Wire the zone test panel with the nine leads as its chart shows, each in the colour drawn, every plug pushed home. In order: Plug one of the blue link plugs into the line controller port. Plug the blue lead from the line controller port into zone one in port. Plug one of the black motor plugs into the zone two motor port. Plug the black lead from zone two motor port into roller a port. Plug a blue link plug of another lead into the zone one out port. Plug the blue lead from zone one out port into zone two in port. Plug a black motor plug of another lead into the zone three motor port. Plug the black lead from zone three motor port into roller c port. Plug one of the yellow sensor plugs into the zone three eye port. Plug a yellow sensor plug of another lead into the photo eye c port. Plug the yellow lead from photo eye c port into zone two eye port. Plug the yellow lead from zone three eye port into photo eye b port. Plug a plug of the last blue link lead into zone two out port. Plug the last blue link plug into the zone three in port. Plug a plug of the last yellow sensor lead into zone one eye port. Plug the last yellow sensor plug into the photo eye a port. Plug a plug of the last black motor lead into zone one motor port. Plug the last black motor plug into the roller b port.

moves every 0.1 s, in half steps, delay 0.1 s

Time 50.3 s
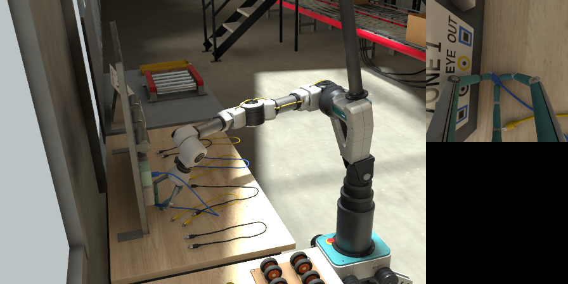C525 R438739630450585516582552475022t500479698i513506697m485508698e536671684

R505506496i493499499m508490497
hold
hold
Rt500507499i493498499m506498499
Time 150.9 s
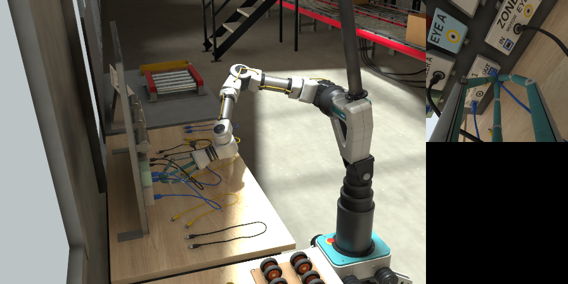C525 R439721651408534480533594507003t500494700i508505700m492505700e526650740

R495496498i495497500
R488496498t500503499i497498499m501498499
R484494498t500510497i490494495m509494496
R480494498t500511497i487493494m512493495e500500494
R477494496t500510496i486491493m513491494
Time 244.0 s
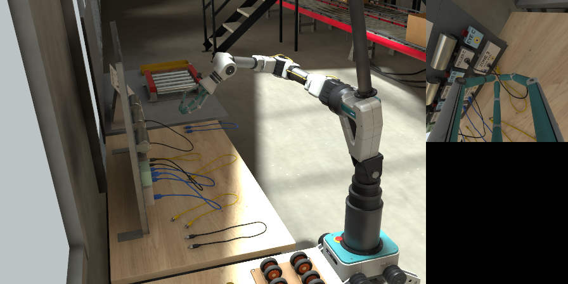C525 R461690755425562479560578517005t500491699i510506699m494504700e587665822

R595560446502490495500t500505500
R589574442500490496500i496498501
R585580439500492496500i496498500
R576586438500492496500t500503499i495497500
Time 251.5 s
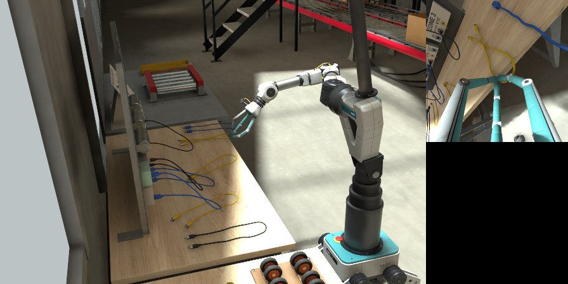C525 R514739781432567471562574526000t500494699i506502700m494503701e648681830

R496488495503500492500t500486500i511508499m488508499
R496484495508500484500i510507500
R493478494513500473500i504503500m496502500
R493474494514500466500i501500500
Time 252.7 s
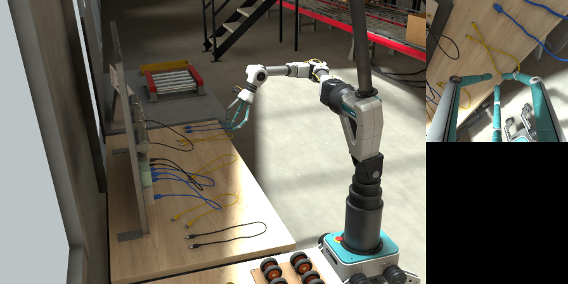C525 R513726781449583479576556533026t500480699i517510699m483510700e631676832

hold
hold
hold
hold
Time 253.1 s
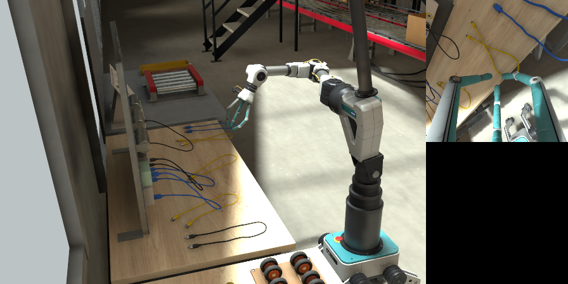C525 R513726781449583479576556533026t500480699i517510699m483510700e631676832

hold
hold
hold
hold
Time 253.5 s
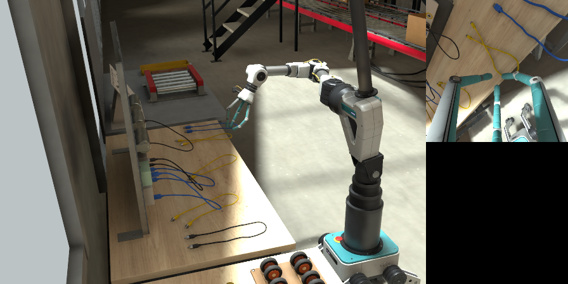C525 R513726781449583479576556533026t500480699i517510699m483510700e631676832

hold
hold
hold
hold
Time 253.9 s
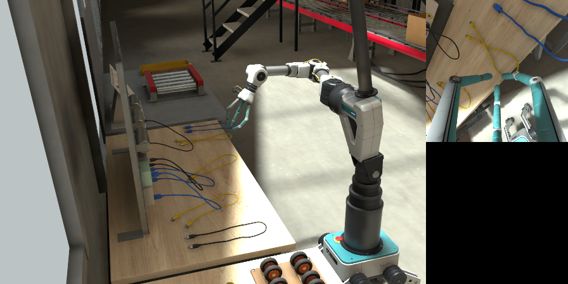C525 R513726781449583479576556532026t500480699i517510699m483510700e631676832

hold
hold
hold
hold
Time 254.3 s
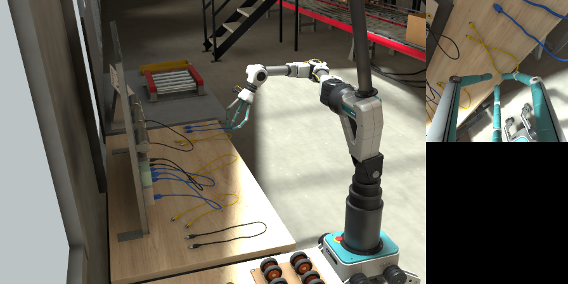C525 R513726781449583479576556532026t500480699i517510699m483510700e631676832

hold
hold
hold
hold
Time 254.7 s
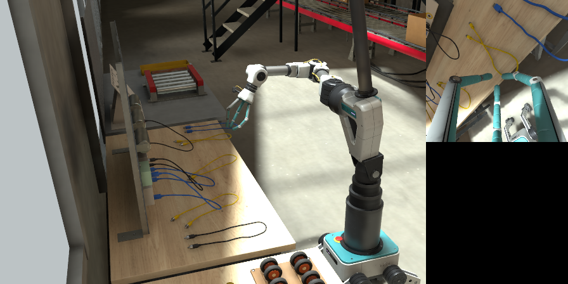C525 R513726781449583479576556532026t500480699i517510699m483510700e631676832

hold
hold
hold
hold
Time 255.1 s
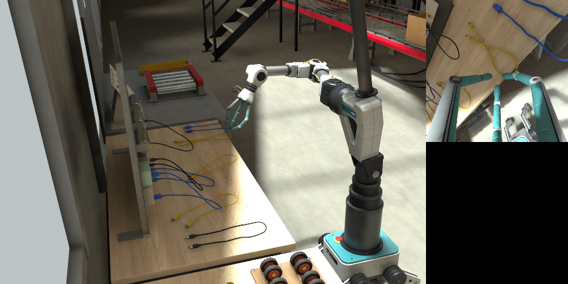C525 R513726781449583479576556532026t500480699i517510699m483510700e631676832

hold
hold
hold
hold
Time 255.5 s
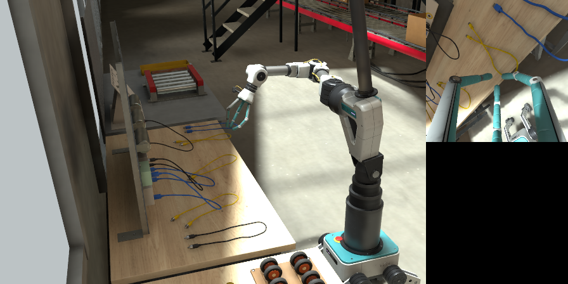C525 R513726781449583479576556532026t500480699i517510699m483510700e631676832

hold
hold
hold
hold
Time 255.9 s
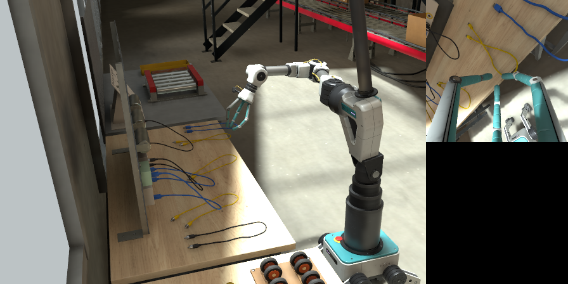C525 R513726781449583479576556532026t500480699i517510699m483510700e631676832

hold
hold
hold
hold
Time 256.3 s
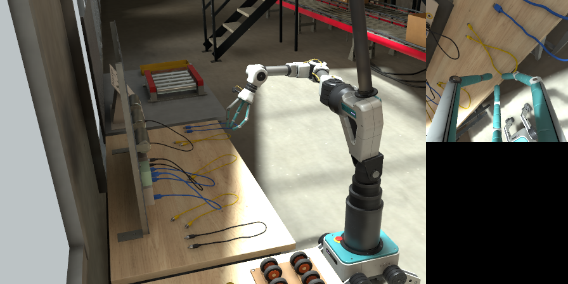C525 R513726781449583479576556532026t500480699i517510699m483510700e631676832

hold
hold
hold
R481496497499500503500t500501500i499499500m501499500
R457496496496498506500t500504499i495497498m505496498
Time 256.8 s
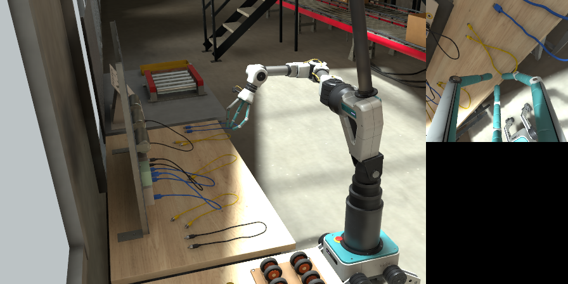C525 R513726781448583479576556532026t500480699i517510699m484510700e631676832

R423498492494496511500t500501500i499499500m500499500
R399498491492494516500
R386498490492494518500i502501501
R380496491491494521500
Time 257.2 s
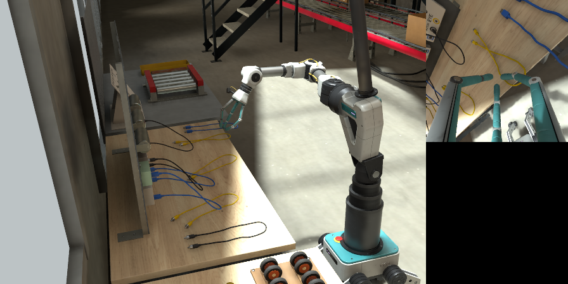C525 R500726779444579474572561532022t500482699i515509699m484509699e621675832

R378496492491494521500
R380498491491494521500
R389504487492494518500
R400512483495496515500
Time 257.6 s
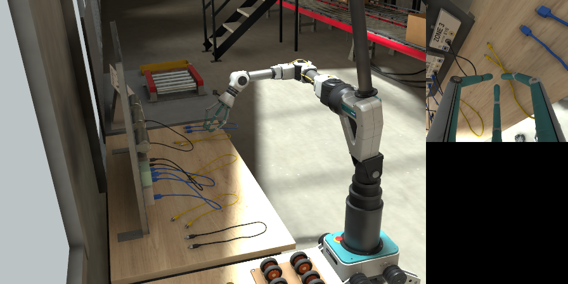C525 R479725778438571468564570531023t500482699i515509699m484509699e607674829

R420520479497498510500
R438526476
R462520481
hold
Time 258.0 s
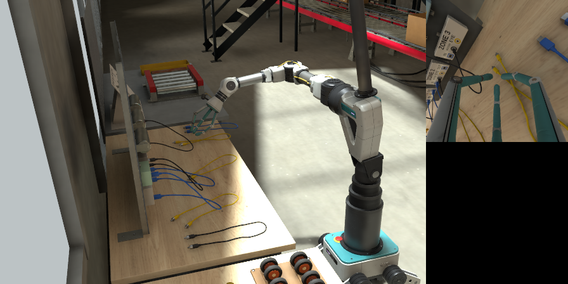C525 R465729774435567465560574531023t500482699i515509699m484509699e597674826

hold
hold
hold
hold
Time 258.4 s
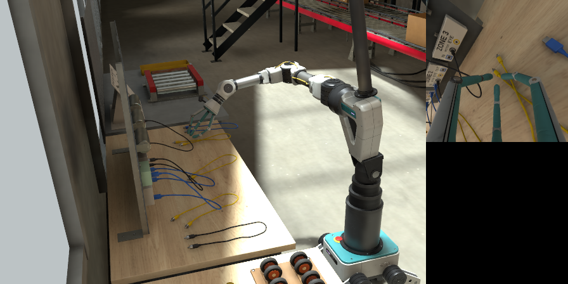C525 R463730774434567466560574531023t500482699i515509699m484509699e596674826

R503496497
hold
hold
hold
R503496497
R505496496
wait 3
R487504488
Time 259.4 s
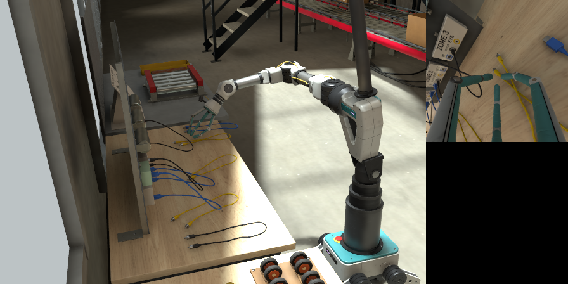C525 R463730773434567466560574531023t500482699i515509699m484509699e596674826

R470512480500502500500
R456522471500504500500
R453526470
R463528474501504502500
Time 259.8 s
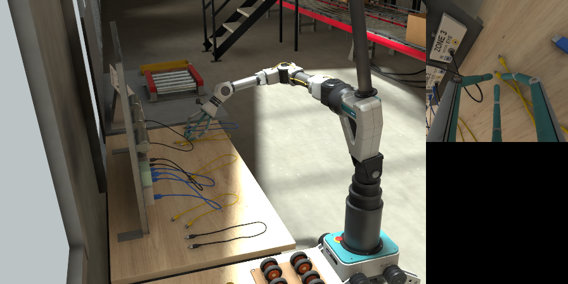C525 R457733770434567466560574530023t500482699i515509699m484509699e590675823

R475528482
R487528490e481502490
R496526495t500502500i498499500m503499500e484500493
R500518496t500504500i496498500m505498500
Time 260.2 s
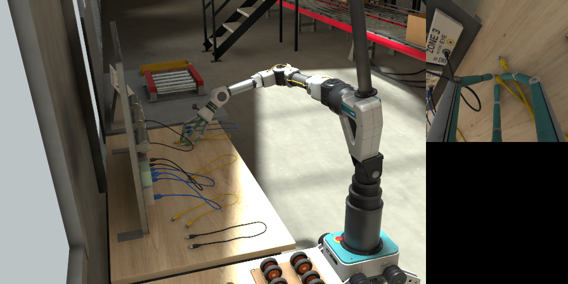C525 R453738768433567467560574529022t500482699i515508699m485508699e586675822

R503512497t500504500
Rt500504500i496500500m504499500
Rt500504500i501503501m500503501
R504506498t500505500
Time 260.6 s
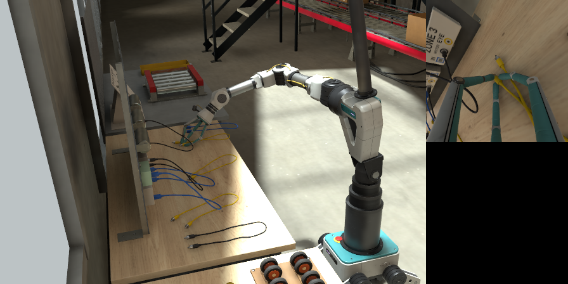C525 R453739768433566467560575529013t500487700i512504699m488504699e585675821

Rt500504499i495500499m506500499
Rt500508497i489497497m512496497
Rt500507497i490497497m511497497
Rt500508497i489497497m511497496
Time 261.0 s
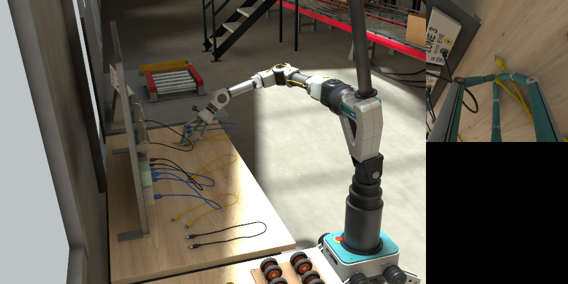C525 R453740768433566467560575529010t500488699i512503698m489503699e585675821

Rt500509497i488496497m512496496
Rt500510497i487496496m514495495
Rt500511496i485495495m515495495
R503494497
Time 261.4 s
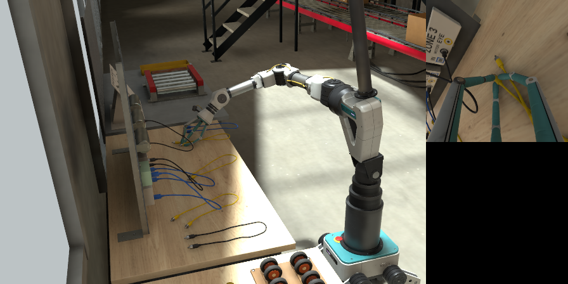C525 R453740768433566467560575529010t500489699i511503699m489502699e585675821

R499474498
R485452495500504500500
R463430494498512505500
R442424485498518505500
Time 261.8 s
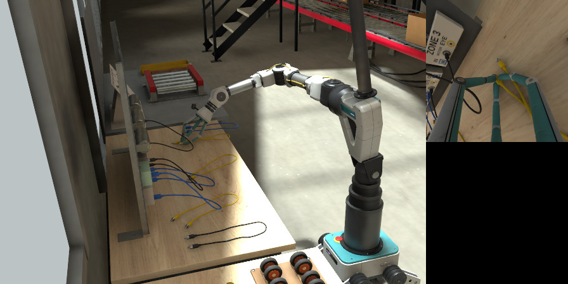C525 R451734768432566468560575528008t500492697i511504699m489504699e584674821

R425430475498522505500
R413436462499522503500
R409444451501522502500
R418452436501520502500
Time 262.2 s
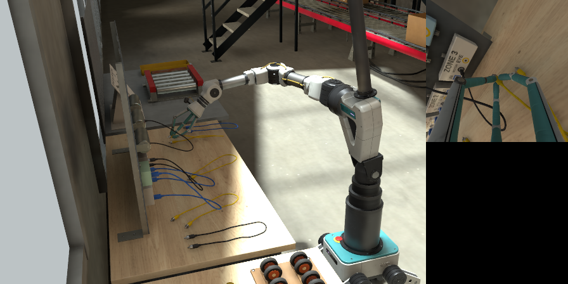C525 R437724763427564476561576519007t500492697i511504699m489504699e573670814

R433458421500516504500
R444470417499512507500
R449480428499508507500
R446492447e447494444
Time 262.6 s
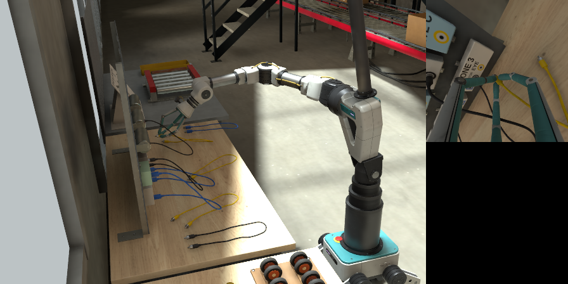C525 R425718751424562481561578514007t500492697i511504699m489504699e561667804

R444500464
R454500478501502502500
R472500490
R490498496
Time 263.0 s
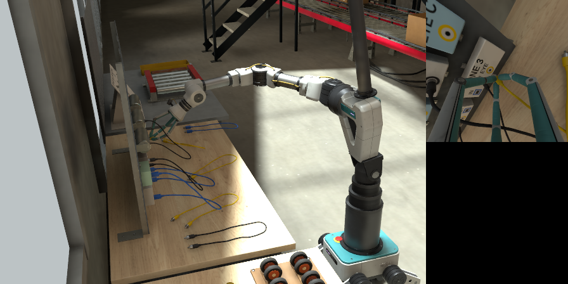C525 R417719747423562482560579514007t500492697i511504699m489504699e555666796

hold
hold
hold
hold
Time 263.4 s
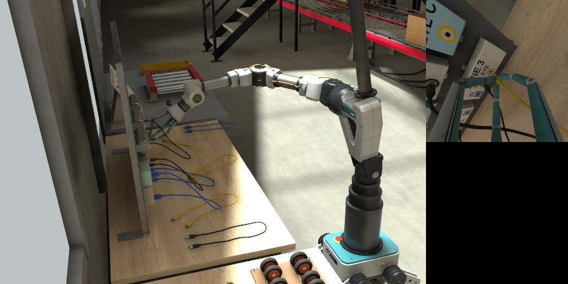C525 R416719747423561483560579514007t500492697i511504699m489504699e554666796

hold
hold
hold
hold
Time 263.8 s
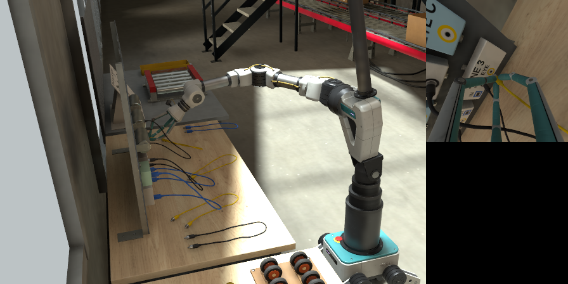C525 R416719747423561483560579514007t500492697i511504699m489504699e554666796

hold
hold
hold
hold
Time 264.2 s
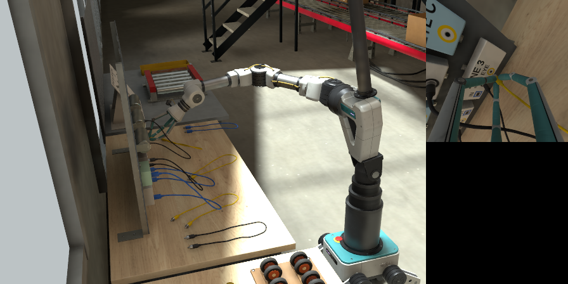C525 R416719747423561483560579514007t500492697i511504699m489504699e554666796

hold
hold
hold
hold
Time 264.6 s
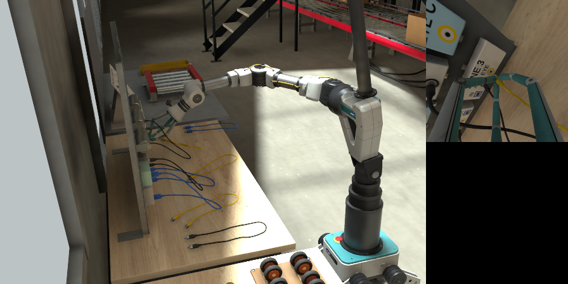C525 R416719747423561483560579514007t500492697i511504699m489504699e554666796

hold
hold
hold
R494498496500500496500
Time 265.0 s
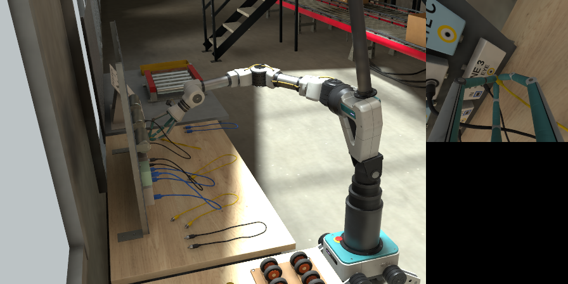C525 R416719747423561483560579514007t500492697i511504699m489504699e554666796

R484500493501500491500
R482500492
R484498492502500495500
R487496495
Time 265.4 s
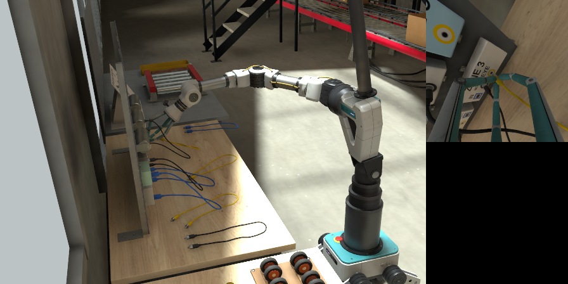C525 R414720746426565483563576514007t500492697i511504699m489504699e551667792

R489494494
hold
hold
hold
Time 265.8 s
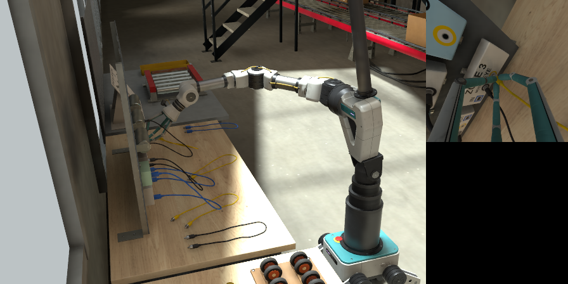C525 R412719746426565483563576514007t500493697i511505699m489504699e550667790

hold
hold
hold
hold
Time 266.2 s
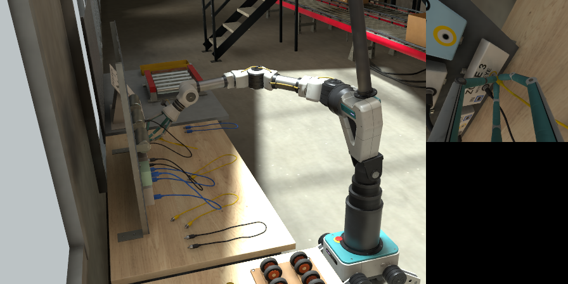C525 R412719746426565483563576514007t500494697i511505699m489504699e550667790

hold
hold
hold
hold
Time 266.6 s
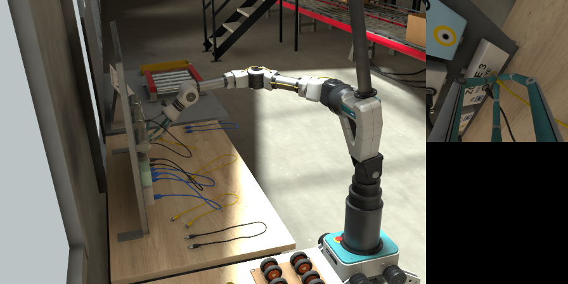C525 R412719746426565483563576514007t500494697i511505699m489504699e550667790

hold
hold
R500498496t500508497i483492493m518491492
R498498496t500512496i478489491m523489490
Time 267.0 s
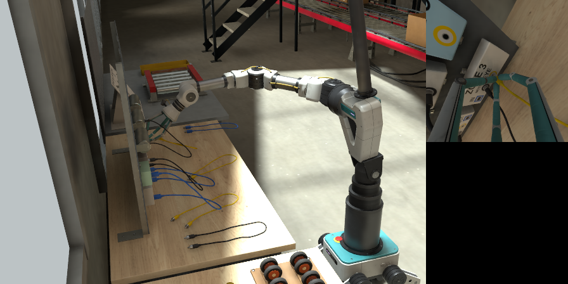C525 R412719746426565483563576514007t500494697i511505699m489504699e550667790

R496498495i478489490m523488490
R496496495t500511496i478489490
R496494495t500508497i478491490m523489490
R497496497t500507498i481492492m520491491
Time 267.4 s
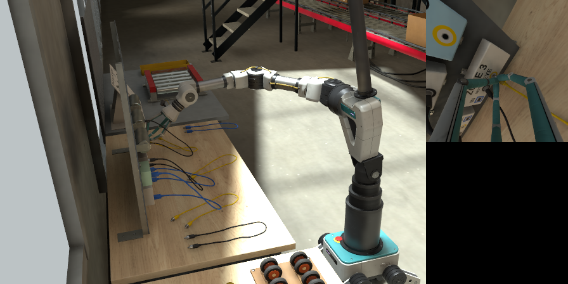C525 R411719746426565483563576514000t500500695i507501697m493502698e549667789

R499498498t500508497i480492491m521490490
Rt500493504i499503502m501501501
Rt500495504i498502502m503501501
Ri497501501m504500501
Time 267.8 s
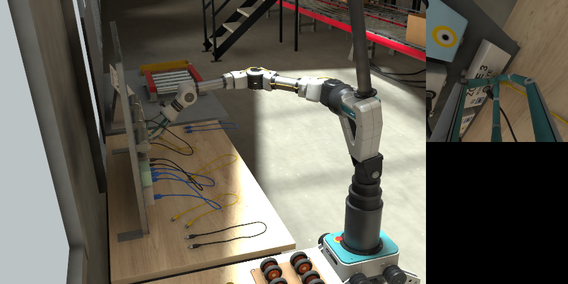C525 R410720746426565483563576514001t500496698i509503700m492503700e549667789

Rt500501502i494499500m506499500
Rt500503500i498501499m506497499
Rt500505500m507497499
Rt500503499i496499498m505498498
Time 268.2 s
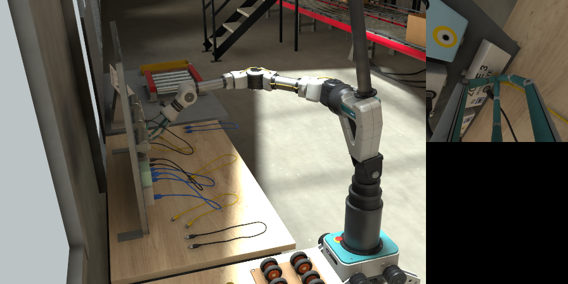C525 R410720746426565483563576514000t500497700i508504700m494503701e549667789

Rt500507497i488493495m512493494
Rt500508496i486492495m514491493
Rt500507497i488493496m512492494
hold
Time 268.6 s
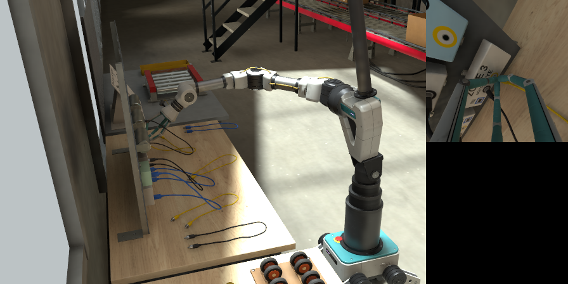C525 R410720746426565483563576514000t500497699i505503700m495503701e549667789

Rt500509497i488493495m513492494
Rt500510496i486492494m515491493
Rt500511496i485491493m516490492
Rt500512496i484490493m518489492
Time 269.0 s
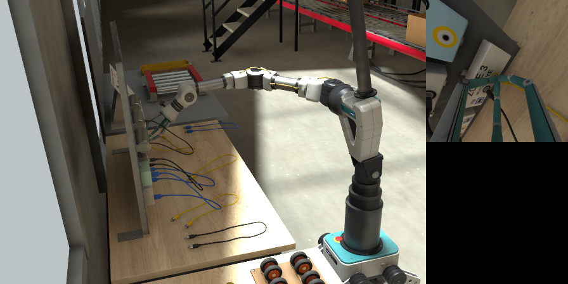C525 R410720746426565483563576514000t500497699i505503700m495503700e549667789

Rt500513495i482489492m519489491
Rt500514494i481489491m520488490
Rt500515493i480488490m521487489
Rt500516493i479487489m522486488
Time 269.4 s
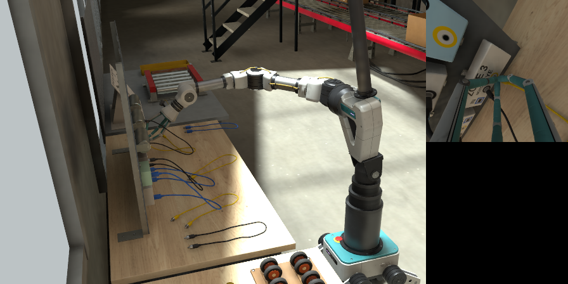C525 R410720746426565483563576514000t500498699i505504700m496504700e549667789

Rt500517493i477486489m524485488
Ri477486488m525485487
hold
hold
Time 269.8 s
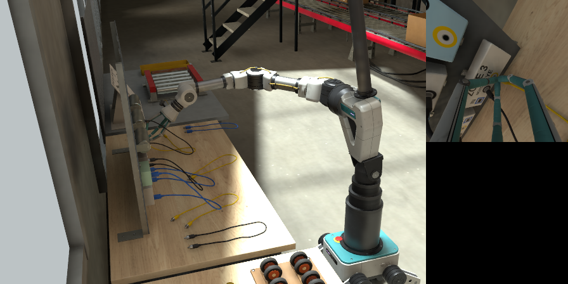C525 R410720746426565483563576514000t500498698i505504700m496504700e549667789

hold
hold
hold
hold
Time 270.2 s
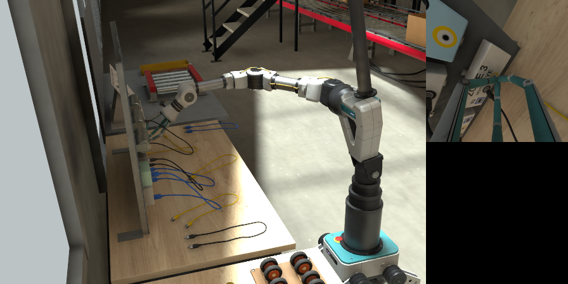C525 R410720746426565483563576514000t500498698i505504700m496504700e549667789

hold
R517486499t500514495i481488491m520487490
R532472504t500515494i479487490m522486489
R558448511t500517493i477486488m524485487
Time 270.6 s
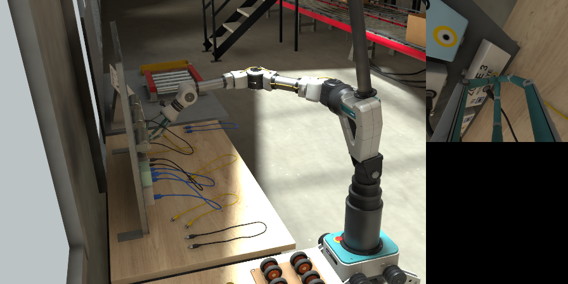C525 R412718746426565483563576514000t500498699i505504700m496504700e550666790

R578428516
R594414518
R601408519
R603406519
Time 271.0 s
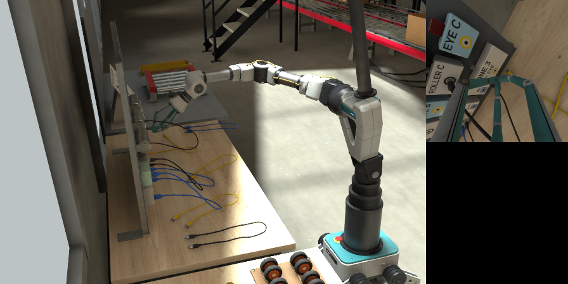C525 R425706749425564483563576514000t500498699i505504700m496504700e560661801

R603406520
R602406521
R596410528
R569428541501490497500
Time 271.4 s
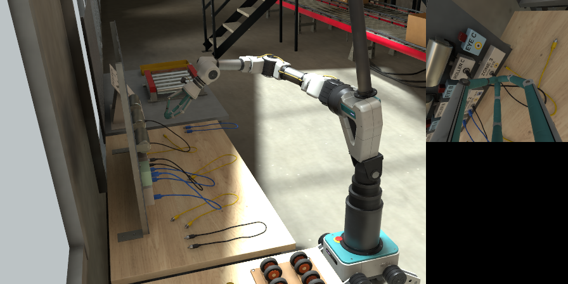C525 R441691753425564483563577514000t500498699i505504700m496504700e571659811

R532452556501480497500t500509496i486492494m515491493
R480492567500470496500t500502499i495497498m506496497e505512507
R438528571501464497500
R415558563501462497500
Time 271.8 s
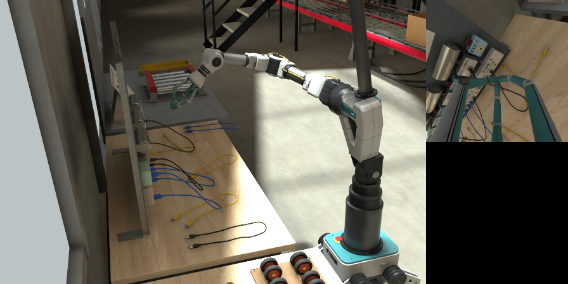C525 R442687763430566473562575523000t500496699i505504700m495504700e574660813

R411576552502464499500
R420594533501474502500
R433608516501486502500
R449618497m507497497
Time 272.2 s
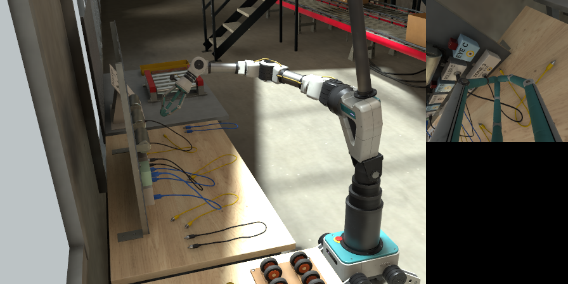C525 R428702769436567462558574534000t500496699i506504700m495504700e564666806

R461618484
R475606465
R484588450
R493564436
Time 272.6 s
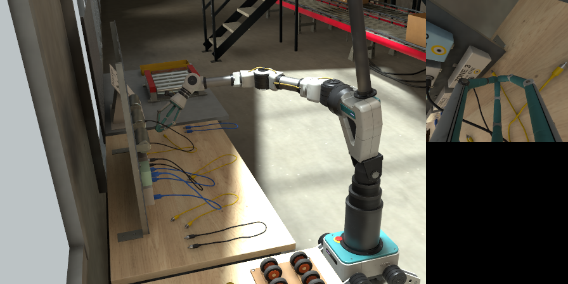C525 R422721765436567462558574534000t500496699i506504700m495504700e559674802

R498544425t500503498i495498497
R502534426m506497497
R502526432t500503499
R504516453i494497498
